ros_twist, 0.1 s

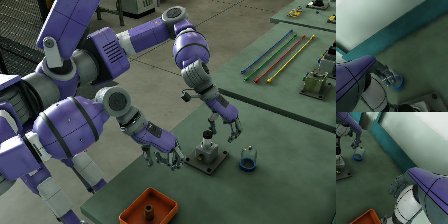R 524 -80 192, 0 0 -100, 92 39 0, 46, tips 15 16 125, 24 77 125, 6 78 125, -10 40 66. L 580 193 115, 0 0 -100, -100 -10 0, 43, tips 8 -16 123, 24 -74 126, 7 -74 125, -10 -40 66. Base. Camera 865 -575 780, -44 69 -58, 85 52 -3

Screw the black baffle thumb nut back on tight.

right_twist: {linear: {x: 0.000, y: 0.000, z: 0.000}, angular: {x: 0.00, y: 0.00, z: 0.00}}
right_gripper: {position: 0.046}
right_thumb: {thumb_x: 0.000, thumb_y: 0.000, thumb_z: 0.000}
right_index: {index_x: 0.000, index_y: 0.000, index_z: 0.000}
right_middle: {middle_x: 0.000, middle_y: 0.000, middle_z: 0.000}
right_ring: {ring_x: 0.000, ring_y: 0.000, ring_z: 0.000}
left_twist: {linear: {x: -0.020, y: -0.061, z: 0.001}, angular: {x: 0.01, y: 0.00, z: 0.32}}
left_gripper: {position: 0.038}
left_thumb: {thumb_x: 0.015, thumb_y: -0.010, thumb_z: 0.000}
left_index: {index_x: 0.000, index_y: 0.000, index_z: 0.000}
left_middle: {middle_x: 0.000, middle_y: 0.000, middle_z: 0.000}
left_ring: {ring_x: 0.000, ring_y: 0.000, ring_z: 0.000}
cmd_vel: {linear: {x: 0.000, y: 0.000}, angular: {z: 0.00}}
